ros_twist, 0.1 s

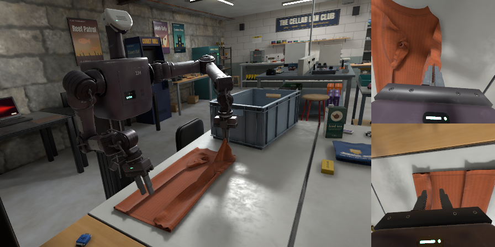R 374 -229 114, 31 1 -95, -95 -4 -31, 32. L 481 247 160, 0 0 -100, 99 14 0, 5. Base. Camera 927 -718 589, -56 78 -30, 82 56 -8

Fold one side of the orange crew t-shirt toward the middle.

right_twist: {linear: {x: 0.000, y: 0.000, z: 0.000}, angular: {x: 0.00, y: 0.00, z: 0.00}}
right_gripper: {position: 0.032}
left_twist: {linear: {x: 0.043, y: -0.004, z: 0.015}, angular: {x: -0.01, y: -0.08, z: -0.06}}
left_gripper: {position: 0.006}
cmd_vel: {linear: {x: 0.000, y: 0.000}, angular: {z: 0.00}}
